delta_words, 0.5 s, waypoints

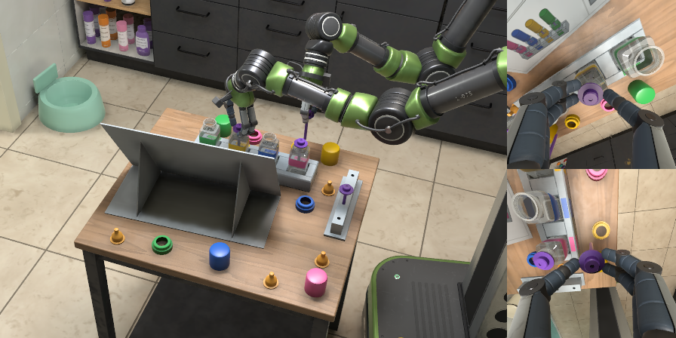R 196 1137 1471, 0 100 0, 31 0 95, 29, tips 0 -24 145, 12 22 147, -12 22 146. L 12 1168 1440, 0 100 0, -57 0 82, 31, tips 0 25 146, 12 -23 146, -12 -24 147. Base. Camera 1299, 3 68 74, 100 -4 0

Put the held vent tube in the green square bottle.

R right 0 close 15t500505499i500495498m500496499 L right 2 up 29 near 3 tipaway 0 open 16t500508500i500491500m500492500 B500500500
